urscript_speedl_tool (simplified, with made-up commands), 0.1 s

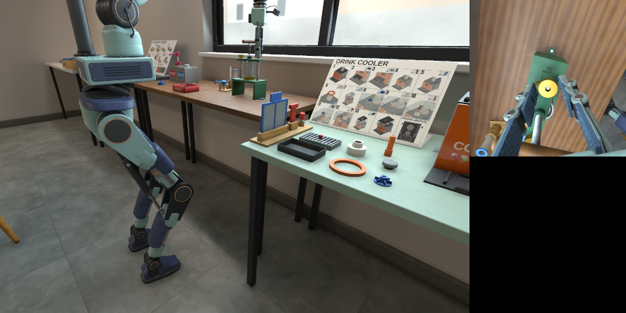R 116 35 1277, 1 100 1, -28 1 -96, 38. Base. Camera 1036, 0 42 91, 100 0 0

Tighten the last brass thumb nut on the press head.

speedl(in_tool([0.000, 0.000, 0.000, 0.00, 0.00, 0.00]), a=5)
rq_move(185)
set_base([0.000, 0.000, 0.00])
